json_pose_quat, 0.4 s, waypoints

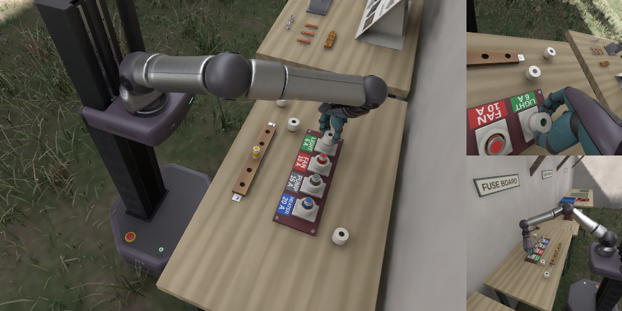R 605 123 68, 13 -17 -98, -60 77 -21, 30, tips 14 25 124, 24 70 125, 6 69 125, -10 40 61, -21 40 55. Base. Camera 583 -614 848, -22 57 -79, 93 37 0
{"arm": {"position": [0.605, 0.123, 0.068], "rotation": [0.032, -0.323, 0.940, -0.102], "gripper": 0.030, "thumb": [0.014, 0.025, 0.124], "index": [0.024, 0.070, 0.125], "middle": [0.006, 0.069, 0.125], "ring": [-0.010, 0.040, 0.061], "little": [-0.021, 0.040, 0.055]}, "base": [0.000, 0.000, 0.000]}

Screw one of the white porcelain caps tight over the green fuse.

{"arm": {"position": [0.604, 0.123, 0.069], "rotation": [-0.026, 0.229, 0.967, -0.105], "gripper": 0.015, "thumb": [0.017, 0.044, 0.118], "index": [0.023, 0.059, 0.123], "middle": [0.006, 0.061, 0.122], "ring": [-0.010, 0.041, 0.058], "little": [-0.021, 0.041, 0.052]}}
